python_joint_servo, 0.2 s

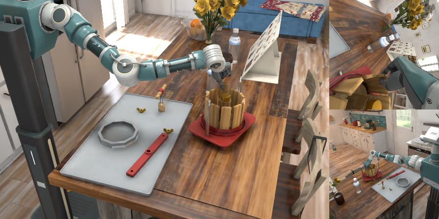R joints -37 59 72 58 89 -74 -84, 231 -778 183, 14 -30 -94, 97 26 6, 0, tips 15 36 124, 16 56 125, 7 46 63, -11 43 56, -22 42 51. Torso joints 884. Base. Camera -1012 -1026 904, 77 32 -56, 37 -93 -2
arm.servo_j([-0.641, 1.036, 1.250, 1.010, 1.550, -1.298, -1.473])
arm.gripper.move(0.000)
arm.move_thumb(0.015, 0.036, 0.124)
arm.move_index(0.016, 0.056, 0.125)
arm.move_middle(0.007, 0.046, 0.063)
arm.move_ring(-0.011, 0.043, 0.056)
arm.move_little(-0.022, 0.042, 0.051)
torso.move(0.884)
base.move(0.000, 0.000, 0.000)

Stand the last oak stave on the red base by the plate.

arm.servo_j([-0.632, 1.031, 1.238, 1.006, 1.550, -1.290, -1.481])
arm.move_thumb(0.016, 0.046, 0.120)
arm.move_index(0.018, 0.046, 0.122)
arm.move_middle(0.007, 0.045, 0.064)
arm.move_little(-0.021, 0.042, 0.051)
